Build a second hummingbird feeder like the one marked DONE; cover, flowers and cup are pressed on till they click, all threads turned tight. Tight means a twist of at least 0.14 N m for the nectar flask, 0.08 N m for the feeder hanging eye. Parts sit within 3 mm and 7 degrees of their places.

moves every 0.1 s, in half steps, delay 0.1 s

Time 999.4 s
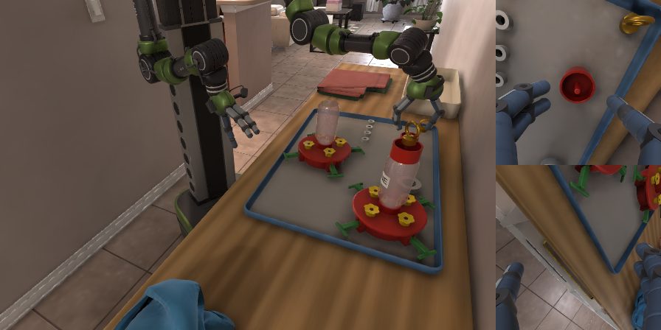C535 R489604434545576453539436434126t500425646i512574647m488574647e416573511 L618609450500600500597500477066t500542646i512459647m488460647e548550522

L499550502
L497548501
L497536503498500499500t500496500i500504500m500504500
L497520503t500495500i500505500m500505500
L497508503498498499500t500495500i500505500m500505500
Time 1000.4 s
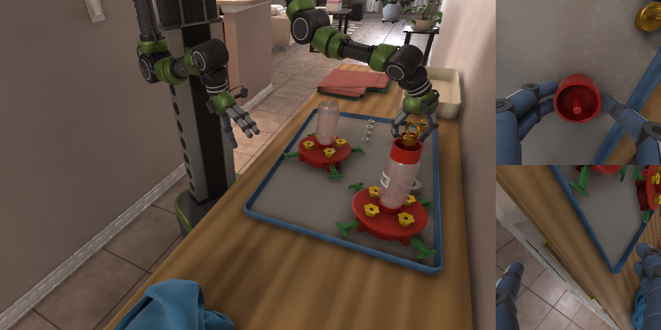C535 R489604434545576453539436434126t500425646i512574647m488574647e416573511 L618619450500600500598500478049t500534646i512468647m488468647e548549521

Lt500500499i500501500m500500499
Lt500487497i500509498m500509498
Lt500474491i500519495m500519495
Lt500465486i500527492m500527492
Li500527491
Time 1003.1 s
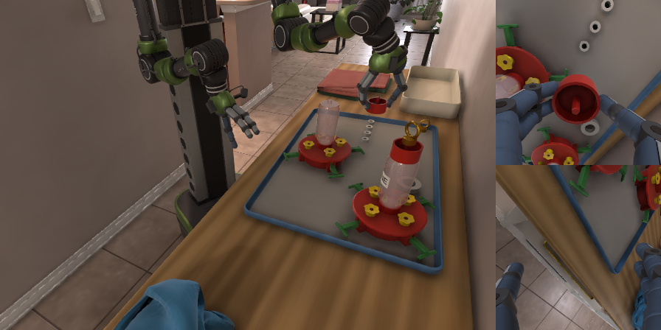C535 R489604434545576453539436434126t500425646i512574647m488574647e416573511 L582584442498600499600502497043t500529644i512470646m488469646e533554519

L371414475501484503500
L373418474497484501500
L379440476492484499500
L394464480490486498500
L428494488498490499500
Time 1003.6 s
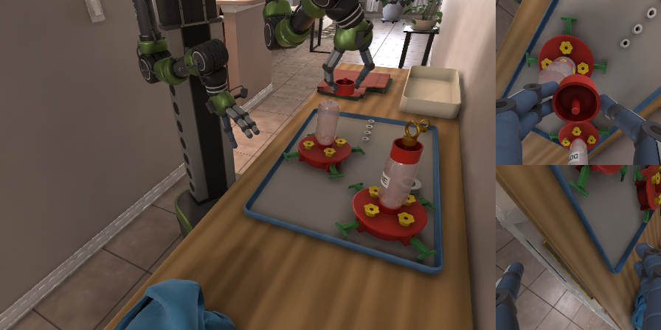C535 R489604434545576453539436434126t500425646i512574647m488574647e416573511 L556569437498600497600502509043t500529644i512470646m488469646e524551512

L462512494507496503500
L488514498511498504500
hold
hold
hold
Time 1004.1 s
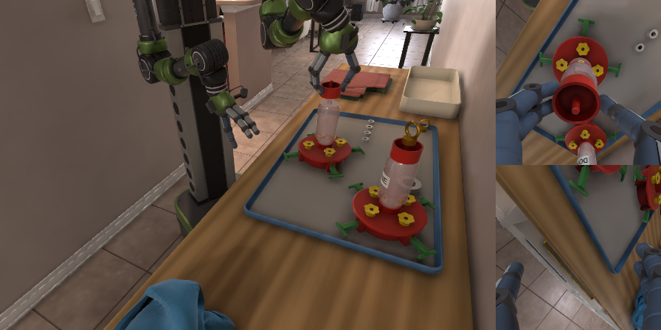C535 R489604434545576453539436434126t500425646i512574647m488574647e416573511 L549570435497600500599503513043t500529644i512470646m488469646e520550510

hold
hold
hold
L501500503
L503500503
hold
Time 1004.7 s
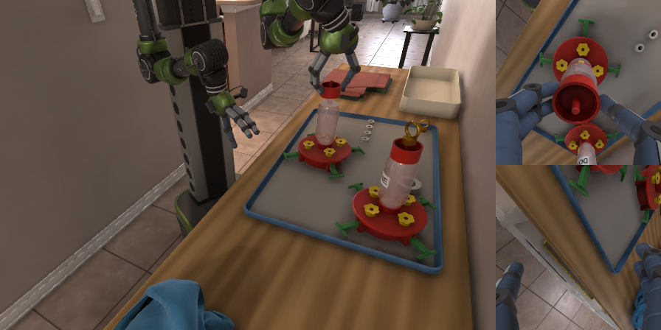C535 R489604434545576453539436434126t500425646i512574647m488574647e416573511 L549570435497600500599503513043t500529644i512470646m488469646e520550510

hold
hold
L499508502t500470489i500529490
L499516502
L499522502
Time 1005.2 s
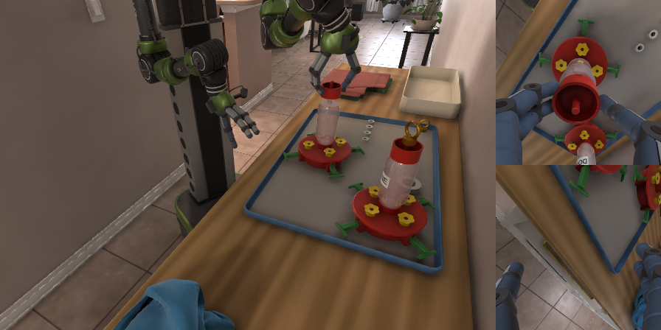C535 R489604434545576453539436434126t500425646i512574647m488574647e416573511 L549571435497600500599503513043t500529644i512470646m488469646e520550510

L499522504
L499516504
hold
hold
hold
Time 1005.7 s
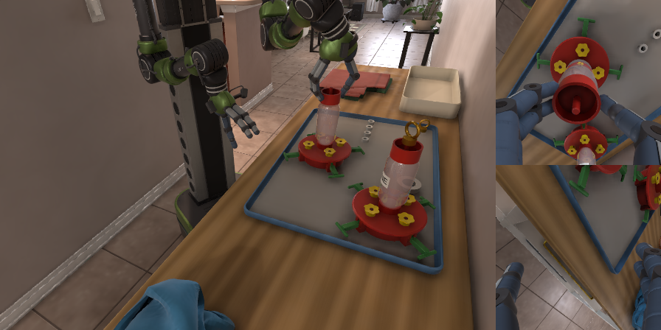C535 R489604434545576453539436434126t500425646i512574647m488574647e416573511 L549574435497600500599503513043t500529644i512470646m488470646e520551511

L499504502
L499508502
L501512503
L501512503
L501514503
L499518502
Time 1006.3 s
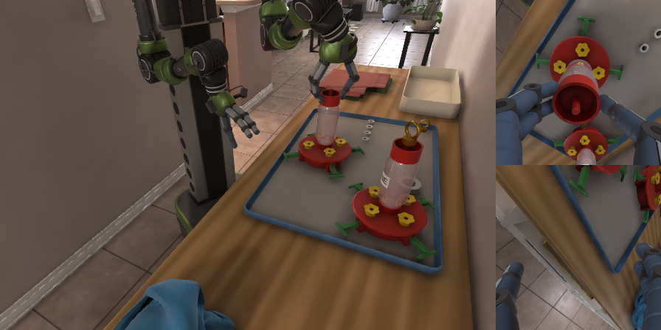C535 R489604434545576453539436434126t500425646i512574647m488574647e416573511 L549576435497600500599503513043t500529644i512470646m488470646e520552512

L501520503
L501522503
hold
Lt500468487i500527492m500527492
hold
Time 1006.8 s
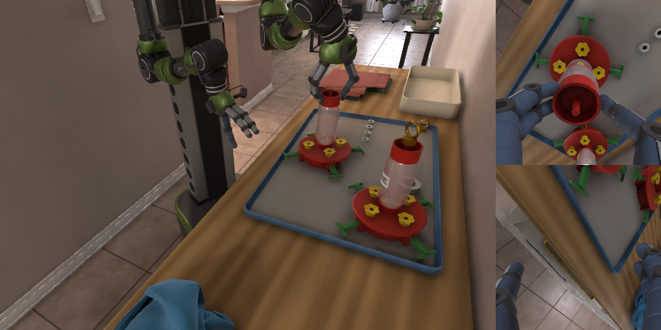C535 R489604434545576453539436434126t500425646i512574647m488574647e416573511 L549576435497600500599503513043t500529644i512470646m488470646e520552512

hold
L499514502
L499510504t500476492i500521495m500521495
L499504504t500491498i500507499m500507499
L499500502t500501500i500499500m500499500
L499498502t500502500i500498500m500498500
L499496504t500503500i500497500m500498500
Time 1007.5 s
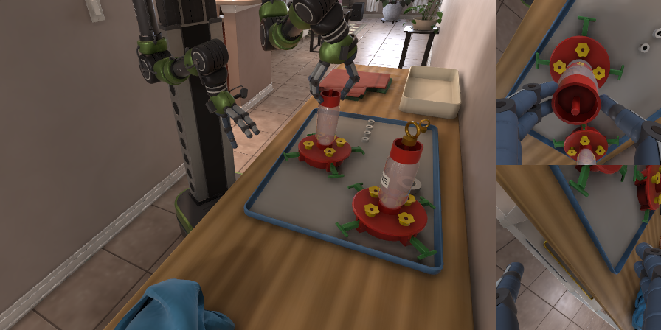C535 R489604434545576453539436434126t500425646i512574647m488574647e416573511 L549576435497600500599503513045t500530644i512468646m488468646e520552512

L499484504t500504500i500497500m500497500
L499466504t500508501i500494500m500493500
L499446502m500494500
L501436503t500505501m500496500
L500450504m500499500
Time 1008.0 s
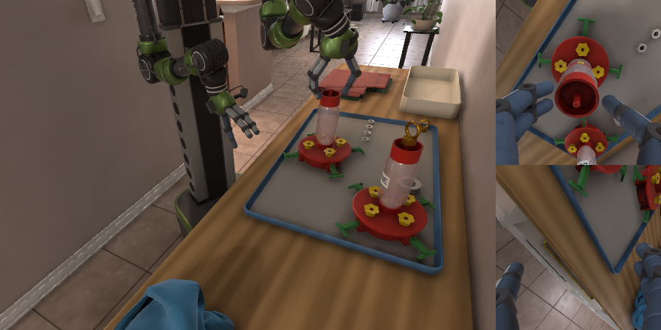C535 R489604434545576453539436434126t500425646i512574647m488574647e416573511 L549572435497600500599503513059t500538645i512463646m488462646e520551510

hold
L499490504
hold
hold
hold
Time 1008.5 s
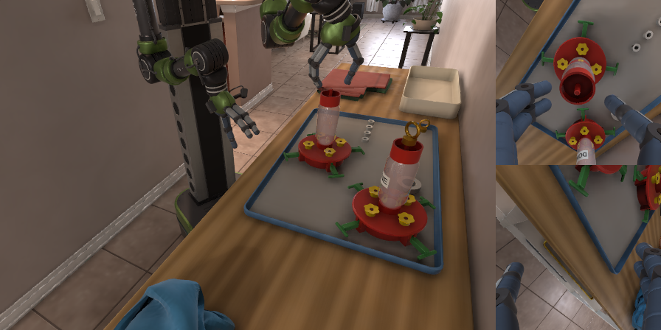C535 R489604434545576453539436434126t500425646i512574647m488574647e416573511 L549565435497600500599503513062t500540645i512461646m488461646e520549508

R513496494507510494500 L520496510494502498500t500492500i500508500m500508500
R527494485513522488500 L544492519491504496500t500488500i500512500m500512500
R550492470526538482500 L584484534494508498500t500488500i500512500m500512500
R566490461537548480500 L615478545502510501500i500507500
R576488456546556481500 L640478555506512500500t500492498i500506499m500506499
R579486455551560485500 L649484558504514500500t500498500i500502500m500502500
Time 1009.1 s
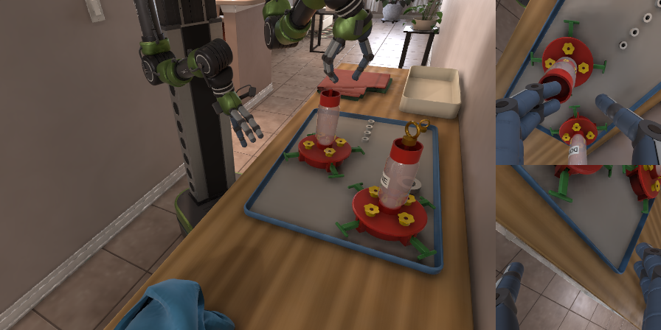C535 R495604429543578455521442421126t500425646i512574647m488574647e422573505 L560563439498600498600502509039t500528645i512472646m488472646e525550511

R574486455552560494500 L651498559503514499500t500493498i500505499m500505499
R569484458553560501500 L647512559501516498500t500483494i500514496m500514496
R564486460553558511500 L643532558499514497500t500498500i500502500m500502500
R561486463553556518500 L637550556499514497500t500490497i500509498m500509498
R558488466552552526500 L632572554499514497500t500510504i500494503m500494503
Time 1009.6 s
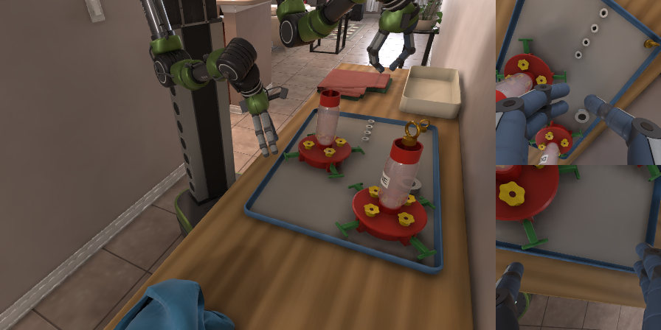C535 R511601420529591470480476405126t500425646i512574647m488574647e438567485 L591564451498600501600502498015t500514641i512483644m488483644e539550517

R555490467550550532500 L622588550499514497500
R558496464543554529500 L615600547499514497500i500494502m500494502
R558502464531558525500 L610606543499514497500
R547514473518548515500 L606610542499514497500
R530522483506532507500 L602610542499512497500
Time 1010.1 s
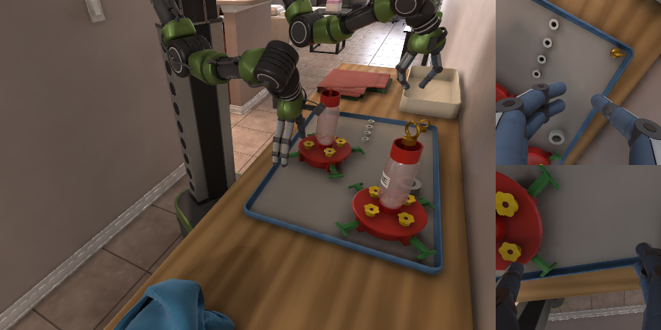C535 R523601413503600497446499416126t500425646i512574647m488574647e455553465 L618582461498600501599502488030t500524645i512477647m488477647e548552526

R514520492 L594608540497512497500
R503512497498506499500 L581602535497510497500
L555586523
L530564511499504497500
L509536504
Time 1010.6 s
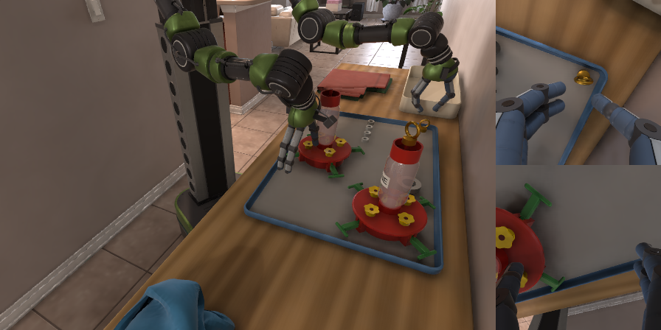C535 R527604411500600500434500424126t500425646i512574647m488574647e459549463 L637604469499600500598501480030t500524645i512477647m488477647e556550530

hold
hold
hold
hold
hold
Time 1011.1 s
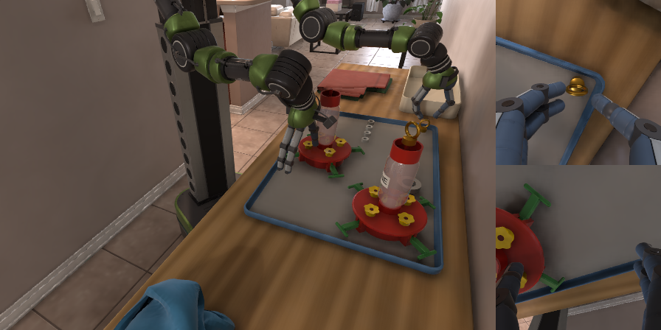C535 R527604410500600500434500424126t500425646i512574647m488574647e458549463 L639609469500600500598500479030t500524645i512477647m488477647e556550530

R497498501
L496498499
R496496500 L494496498
hold
hold
hold
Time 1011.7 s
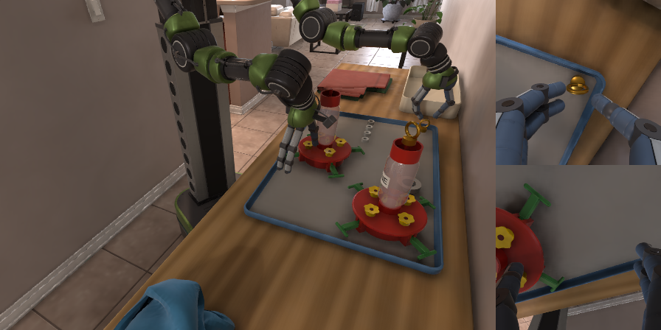C535 R527604410500600500435500424126t500425646i512574647m488574647e458549463 L639609469500600500598500479030t500524645i512477647m488477647e556550530

L497514501
L499528502
L499540502
L499540502
L497536501
L495530502
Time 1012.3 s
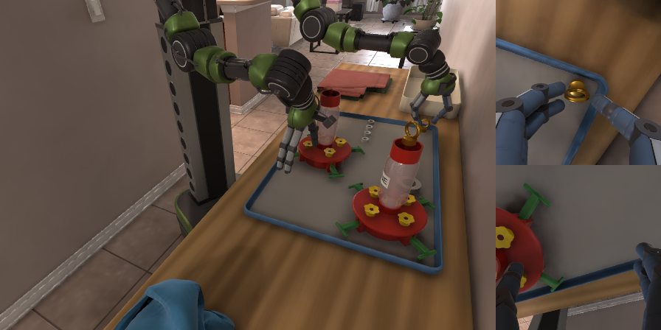C535 R527604410500600500435500424126t500425646i512574647m488574647e458549463 L639615469500600500598500479030t500524645i512477647m488477647e557549529

L493524502
L493520502t500496500i500504500m500504500
L495514502t500495500i500505500m500505500
Li500505500m500505500
L497502501t500495500i500505500m500505500
